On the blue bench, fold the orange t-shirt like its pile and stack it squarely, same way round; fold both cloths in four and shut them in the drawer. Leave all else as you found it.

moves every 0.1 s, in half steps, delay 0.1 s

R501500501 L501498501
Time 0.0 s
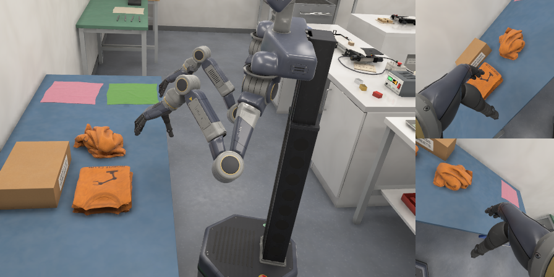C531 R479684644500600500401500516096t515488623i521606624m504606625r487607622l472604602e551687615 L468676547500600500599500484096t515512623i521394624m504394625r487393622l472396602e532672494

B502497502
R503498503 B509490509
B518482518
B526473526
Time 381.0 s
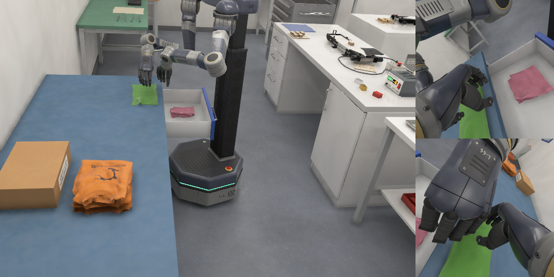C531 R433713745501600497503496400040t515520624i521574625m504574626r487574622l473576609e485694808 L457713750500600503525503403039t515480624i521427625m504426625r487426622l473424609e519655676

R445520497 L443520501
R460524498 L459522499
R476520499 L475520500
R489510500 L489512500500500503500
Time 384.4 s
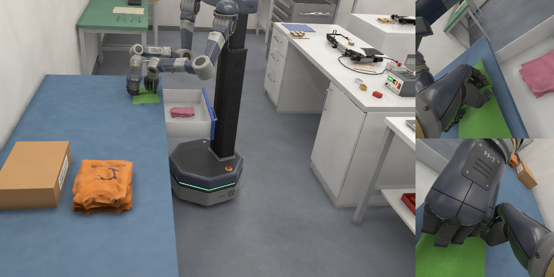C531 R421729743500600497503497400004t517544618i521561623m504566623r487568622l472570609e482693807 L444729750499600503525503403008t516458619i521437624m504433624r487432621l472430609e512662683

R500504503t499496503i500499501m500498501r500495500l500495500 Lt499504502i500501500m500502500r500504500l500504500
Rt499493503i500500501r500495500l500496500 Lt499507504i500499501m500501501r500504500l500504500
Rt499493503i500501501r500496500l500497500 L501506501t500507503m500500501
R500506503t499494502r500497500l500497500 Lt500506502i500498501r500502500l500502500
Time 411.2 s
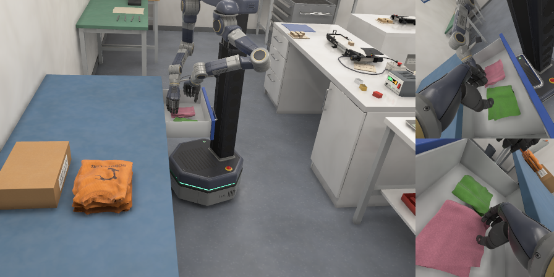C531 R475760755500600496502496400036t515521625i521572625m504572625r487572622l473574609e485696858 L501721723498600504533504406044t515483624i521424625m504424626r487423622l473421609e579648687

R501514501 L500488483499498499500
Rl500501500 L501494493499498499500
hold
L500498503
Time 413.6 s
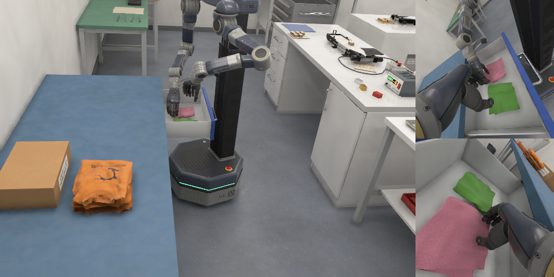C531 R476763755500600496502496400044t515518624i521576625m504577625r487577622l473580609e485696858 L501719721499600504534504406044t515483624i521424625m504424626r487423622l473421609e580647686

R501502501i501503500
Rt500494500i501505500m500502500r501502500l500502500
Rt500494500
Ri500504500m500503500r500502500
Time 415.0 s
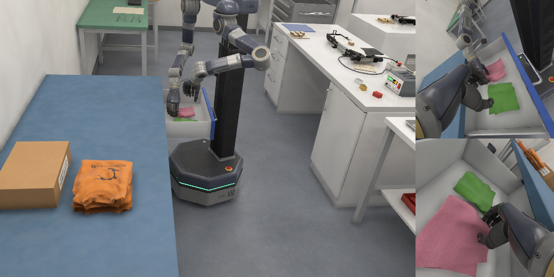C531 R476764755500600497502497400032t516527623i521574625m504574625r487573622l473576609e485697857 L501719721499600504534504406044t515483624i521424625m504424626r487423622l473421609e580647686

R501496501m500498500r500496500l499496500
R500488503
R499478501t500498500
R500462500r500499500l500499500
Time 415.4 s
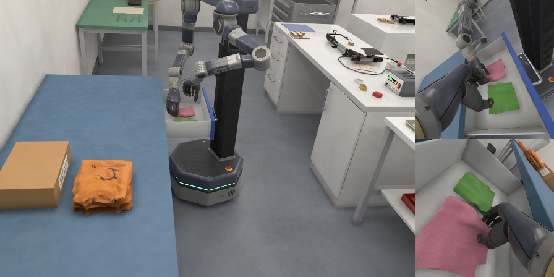C531 R476762755500600496502496400034t515524623i521573625m504572625r487569622l472571609e485696858 L501719721499600504534504406044t515483624i521424625m504424626r487423622l473421609e580647686

R501450501t500498500
R500440503500502500500t500496501i500502501m500502501r500503500l500503500
R499436504t500494501i500503500m500504500r500508500l500507500
R496436507500502500500t500493501i500504500m500506500r500510500l500510500
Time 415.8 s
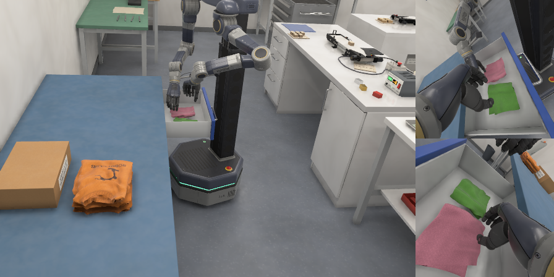C531 R475750755500600496501496400038t515521624i521575626m504573625r487570622l472572610e485696860 L501719721499600504534504406044t515483624i521424625m504424626r487423622l473421609e580647686

R496436510t500496500i500502500m500503500r500506500l500506500
R497438511500502500500
R496438513500504500500
R497438514500506500500
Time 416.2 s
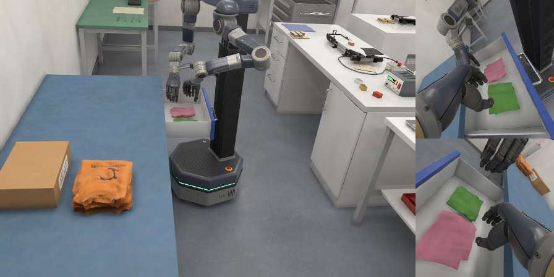C531 R474736757500600496500496400046t515517624i521577626m504577625r487577622l472579610e486696861 L501719721499600504534504406044t515483624i521424625m504424626r487423622l473421609e580647686

R499440518500506500500t500501500i500499500r500499500l500499500
R499446521500506500500
R499454518500506500500e494498503
R500466514500504500500
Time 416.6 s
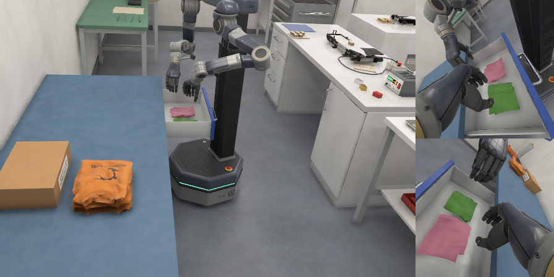C531 R474723761500600496495496400045t515517624i521576626m504577625r487577622l472579610e485695862 L501719721499600504534504406044t515483624i521424625m504424626r487423622l473421609e580647686

R499478510500504500500
R500490506
hold
hold
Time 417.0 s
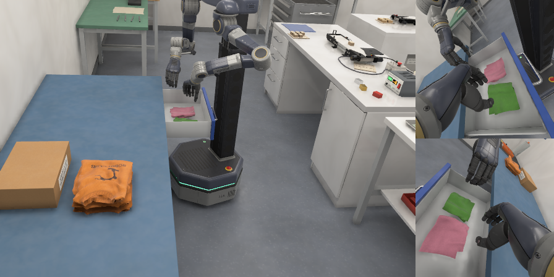C531 R474719762500600496492496400044t515517624i521576626m504577625r487577622l472579610e485695862 L501719721499600504534504406044t515483624i521424625m504424626r487423622l473421609e580647686

hold
R500498503 B497502500
B489506500
B479512500
B469517501
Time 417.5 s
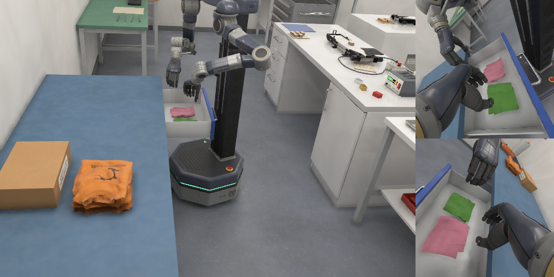C531 R476720762500600496492496400044t515517624i521576626m504577625r487577622l472579610e491695862 L504719721500600504534504406044t515483624i521424625m504424626r487423622l473421609e585647686

B461521501
B454525501
B449528501
B446530501
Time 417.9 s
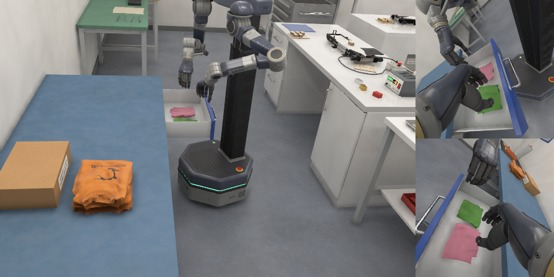C531 R498719761500600496493496400044t515517624i521576626m504577625r487577622l472579610e513695861 L526719720499600504534504406044t515483624i521424625m504424626r487423622l473421609e608647686

B444531500
B444531500
B446529501
B450527501
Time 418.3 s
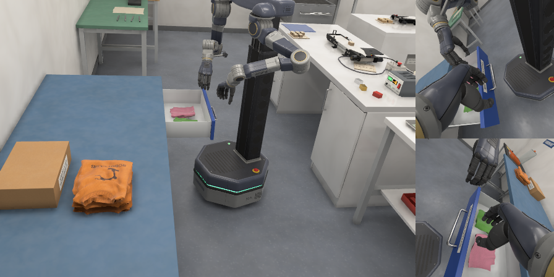C531 R527719760499600496493496400044t515517624i521576626m504577625r487577622l472579610e541695860 L555719719499600504534504406044t515483624i521424625m504424626r487423622l473421609e637647685

B456524501
B463520501
B471516501
R496502501 B480511500
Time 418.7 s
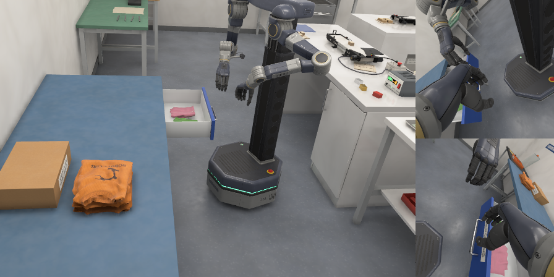C531 R549719760499600496493496400044t515517624i521576626m504577625r487577622l472579610e561695860 L576719719499600504535504406044t515483624i521424625m504424626r487423622l473421609e656647685

B490506500
hold
hold
hold
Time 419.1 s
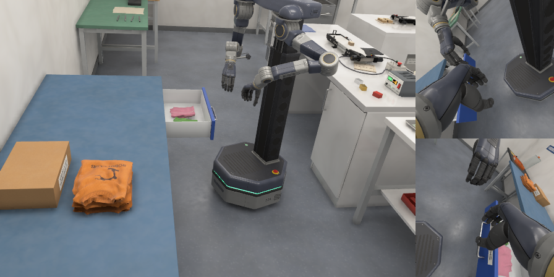C531 R553719760499600496493496400044t515517624i521576626m504577625r487577622l472579610e564695860 L581719718499600504535504406044t515483624i521424625m504424626r487423622l473421609e659647684

hold
hold
hold
hold
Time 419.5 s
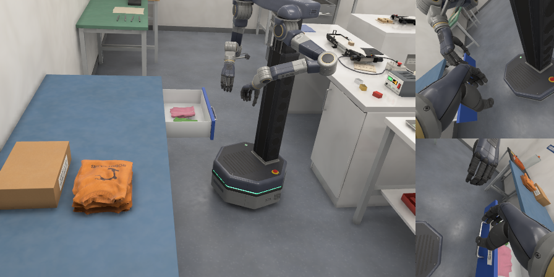C531 R553719759500600496493496400044t515517624i521576626m504577625r487577622l472579610e564695860 L580719718499600504535504406044t515483624i521424625m504424626r487423622l473421609e659647685

hold
R497502506497504500500t500501500i500499500
R497504509494510503500t500502500i500498500m500497500r500498500l500498500
R496506516492516506500t500506500i500496500m500498500
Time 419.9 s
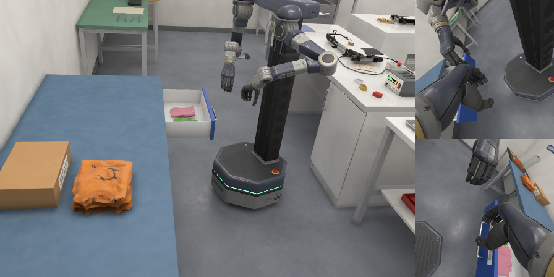C531 R552720760499600495491495401044t515518624i521576626m504577625r487577622l472579610e563694862 L580719718499600504535504406044t515483624i521424625m504424626r487423622l473421609e659647684

R493510521489520506500t500503500m500497500r500496500
R490514521486524506500t500504500i500497500l500497500
R489516523485526507500t501512498i500493499m500496499r500496500l500496500
R491516524485526507500t500501500i500498500m500499500
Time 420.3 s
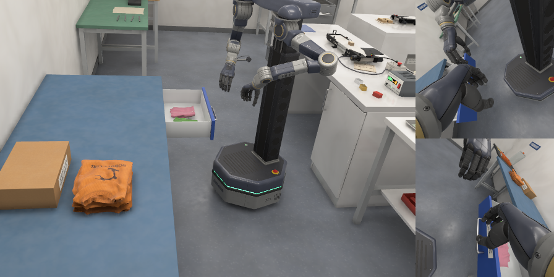C531 R550722763493599486475485404036t515522624i521572626m504574625r487573622l472576610e564688874 L580719718499600504535504406044t515483624i521424625m504424626r487423622l473421609e659647684

R491518524485528507500t500508499i500494499m500497500r500496500l500496500
R489518523485528507500t499497501i501500500
R490520521485526507500t500502500i500498500m500499500r500496500l500496500
R490520521485526507500t501510498i500494499m500497499
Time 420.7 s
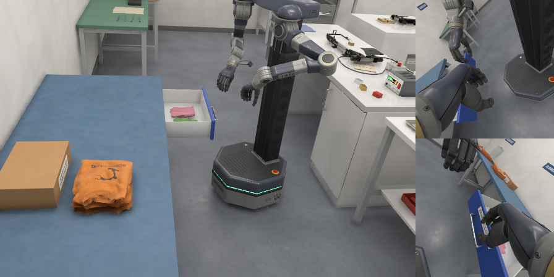C531 R547726768483596477457472414026t515528624i521567625m504570625r487569622l472571610e574682881 L580719718499600504535504406044t515483624i521424625m504424626r487423622l473421609e659647684

R489520523485528507500t500502500i500497500m500495500r500497500l500496500e574478507
R488522521485528507500e576480499
R489524520485528507500t499497502i500499501m500496501r500497500l500496500e573482490
R489524520486526509500t500498500i500501500m500501500e555488486
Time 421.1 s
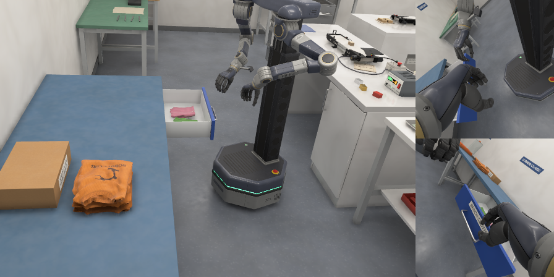C531 R544731772473592471442460429019t515531624i521564625m504566625r487565622l472567610e590678881 L580719718499600504535504406044t515483624i521424625m504424626r487423622l473421609e659647684

R489524520486526509500t500507498i500496499m500499499r500497500l500497500
R490524521488526513500t500502500i500498500m500496500
R489524520490526516500t500504499i500498500m500498500r500497500l500498500
R489526520490528516500t501510497i500495498m500497499
